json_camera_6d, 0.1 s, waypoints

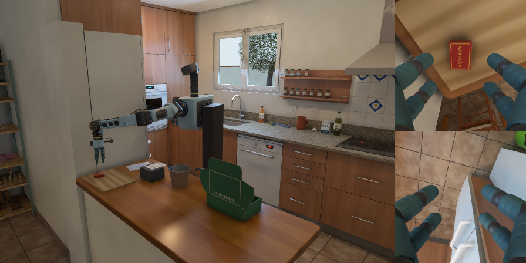R -176 -62 2393, 1 97 25, -50 22 -84, 46, tips 18 -31 131, 19 31 131, -19 31 131, -19 -31 131. L -620 176 1699, 1 97 24, 28 23 -93, 57, tips 19 37 131, 19 -37 131, -19 -37 131, -19 37 131. Base. Camera 1627, -1 -97 -23
{"right": {"position": [-0.176, -0.062, 2.393], "rotation": [0.865, 0.121, -0.488, -0.503, 0.219, -0.836], "gripper": 0.046, "thumb": [0.018, -0.031, 0.131], "index": [0.019, 0.031, 0.131], "middle": [-0.019, 0.031, 0.131], "ring": [-0.019, -0.031, 0.131]}, "left": {"position": [-0.620, 0.176, 1.699], "rotation": [0.959, -0.077, 0.274, 0.284, 0.231, -0.930], "gripper": 0.057, "thumb": [0.019, 0.037, 0.131], "index": [0.019, -0.037, 0.131], "middle": [-0.019, -0.037, 0.131], "ring": [-0.019, 0.037, 0.131]}, "base": [0.000, 0.000, 0.000]}

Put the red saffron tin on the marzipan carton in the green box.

{"right": {"position": [-0.176, -0.062, 2.394], "rotation": [0.864, 0.119, -0.488, -0.503, 0.218, -0.837], "gripper": 0.046, "thumb": [0.018, -0.030, 0.132], "index": [0.019, 0.030, 0.131], "middle": [-0.019, 0.030, 0.131], "ring": [-0.019, -0.031, 0.131]}, "left": {"position": [-0.636, 0.186, 1.697], "rotation": [0.951, -0.076, 0.298, 0.308, 0.220, -0.926], "gripper": 0.058, "thumb": [0.019, 0.037, 0.131], "index": [0.019, -0.037, 0.131], "middle": [-0.019, -0.037, 0.131], "ring": [-0.019, 0.037, 0.131]}, "base": [0.000, 0.000, 0.000]}
